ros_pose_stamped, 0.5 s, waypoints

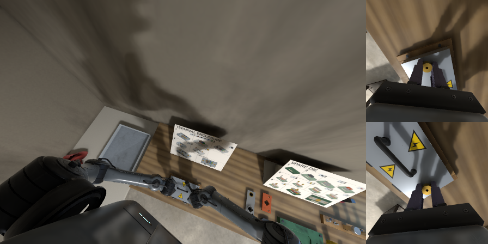R 176 -80 50, 0 -1 -100, 98 -20 0, 23. L 131 83 51, 0 0 -100, 97 -24 0, 23. Base. Camera 210 35 1017, 35 24 -90, 57 -82 0
right_pose: {position: {x: 0.1755, y: -0.0803, z: 0.0497}, orientation: {x: 0.774, y: 0.633, z: -0.002, w: 0.002}}
right_gripper: {position: 0.0233}
left_pose: {position: {x: 0.1306, y: 0.0832, z: 0.0508}, orientation: {x: -0.788, y: -0.615, z: -0.003, w: 0.000}}
left_gripper: {position: 0.0233}
base: {forward: 0.0000, left: 0.0000, turn_left: 0.000}

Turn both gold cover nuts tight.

right_pose: {position: {x: 0.1757, y: -0.0801, z: 0.0499}, orientation: {x: 0.989, y: 0.146, z: -0.002, w: 0.001}}
right_gripper: {position: 0.0010}
left_pose: {position: {x: 0.1308, y: 0.0829, z: 0.0507}, orientation: {x: -0.997, y: -0.077, z: -0.002, w: 0.000}}
left_gripper: {position: 0.0000}
base: {forward: 0.0000, left: 0.0001, turn_left: 0.000}
